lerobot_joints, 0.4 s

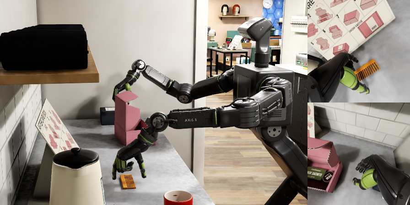R joints 58 41 -14 70 65 -88 13, 605 -348 142, -6 46 -88, 100 0 -7, 26, tips 15 27 124, 21 67 126, 4 68 126, -12 68 121, -28 70 109. L joints 83 48 -89 62 78 -48 17, 663 372 28, 1 -1 -100, -100 2 -1, 63, tips 15 8 124, 15 -96 125, 6 -44 74, -10 -40 66, -22 -39 60. Torso joints 398. Base. Camera 815 1769 576, -17 -97 -20, -99 17 0
{"right_j1.pos": 58.5, "right_j2.pos": 40.8, "right_j3.pos": -14.3, "right_j4.pos": 69.5, "right_j5.pos": 64.7, "right_j6.pos": -88.4, "right_j7.pos": 13.5, "right_grip.pos": 27, "right_thumb_x.pos": 15.3, "right_thumb_y.pos": 26.7, "right_thumb_z.pos": 124.4, "right_index_x.pos": 20.9, "right_index_y.pos": 67.3, "right_index_z.pos": 125.5, "right_middle_x.pos": 3.8, "right_middle_y.pos": 67.7, "right_middle_z.pos": 125.6, "right_ring_x.pos": -12.0, "right_ring_y.pos": 68.1, "right_ring_z.pos": 121.3, "right_little_x.pos": -27.6, "right_little_y.pos": 69.8, "right_little_z.pos": 109.4, "left_j1.pos": 83.4, "left_j2.pos": 47.8, "left_j3.pos": -88.5, "left_j4.pos": 61.5, "left_j5.pos": 77.9, "left_j6.pos": -48.5, "left_j7.pos": 17.2, "left_grip.pos": 65, "left_thumb_x.pos": 15.4, "left_thumb_y.pos": 8.1, "left_thumb_z.pos": 124.1, "left_index_x.pos": 15.4, "left_index_y.pos": -95.8, "left_index_z.pos": 125.5, "left_middle_x.pos": 6.1, "left_middle_y.pos": -43.6, "left_middle_z.pos": 74.2, "left_ring_x.pos": -9.9, "left_ring_y.pos": -40.1, "left_ring_z.pos": 66.4, "left_little_x.pos": -21.6, "left_little_y.pos": -38.6, "left_little_z.pos": 60.1, "t1.pos": 398.4, "forward.pos": 0.0, "left.pos": 0.0, "turn_left.pos": 0.0}

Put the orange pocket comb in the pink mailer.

{"right_j1.pos": 58.5, "right_j2.pos": 40.8, "right_j3.pos": -14.3, "right_j4.pos": 69.5, "right_j5.pos": 64.7, "right_j6.pos": -88.4, "right_j7.pos": 13.5, "right_grip.pos": 27, "right_thumb_x.pos": 15.4, "right_thumb_y.pos": 25.9, "right_thumb_z.pos": 124.4, "right_index_x.pos": 20.9, "right_index_y.pos": 66.8, "right_index_z.pos": 124.8, "right_middle_x.pos": 3.8, "right_middle_y.pos": 68.0, "right_middle_z.pos": 125.4, "right_ring_x.pos": -12.0, "right_ring_y.pos": 68.0, "right_ring_z.pos": 121.4, "right_little_x.pos": -27.5, "right_little_y.pos": 69.8, "right_little_z.pos": 109.4, "left_j1.pos": 82.2, "left_j2.pos": 47.7, "left_j3.pos": -88.4, "left_j4.pos": 61.3, "left_j5.pos": 77.6, "left_j6.pos": -47.3, "left_j7.pos": 17.1, "left_grip.pos": 52, "left_thumb_x.pos": 15.3, "left_thumb_y.pos": -1.5, "left_thumb_z.pos": 124.3, "left_index_x.pos": 15.4, "left_index_y.pos": -87.5, "left_index_z.pos": 121.4, "left_middle_x.pos": 6.1, "left_middle_y.pos": -43.5, "left_middle_z.pos": 74.8, "left_ring_x.pos": -10.4, "left_ring_y.pos": -39.6, "left_ring_z.pos": 66.7, "left_little_x.pos": -21.4, "left_little_y.pos": -38.6, "left_little_z.pos": 59.9, "t1.pos": 398.4, "forward.pos": 0.0, "left.pos": 0.1, "turn_left.pos": 0.0}
